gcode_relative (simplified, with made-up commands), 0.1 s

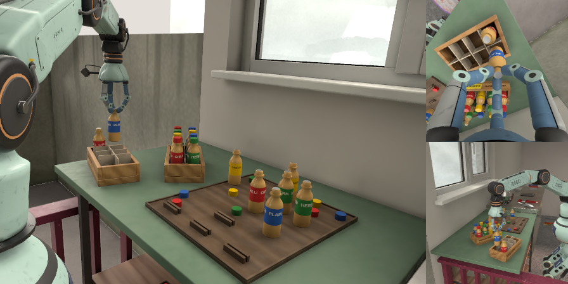R 450 487 195, 0 0 -100, 95 30 0, 12, tips 0 -14 146, 14 8 146, -11 6 145. Base. Camera -105 -475 382, 71 65 -26, 68 -73 6

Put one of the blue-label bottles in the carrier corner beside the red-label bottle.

G91 G1 X-0.1 Y0.0 Z-1.8 A0.2 B-0.3 C-0.3 S0.0
M100 (thumb) 0.0 -1.5 0.5
M100 (index) 1.4 1.0 0.9
M100 (middle) -1.5 0.9 1.0
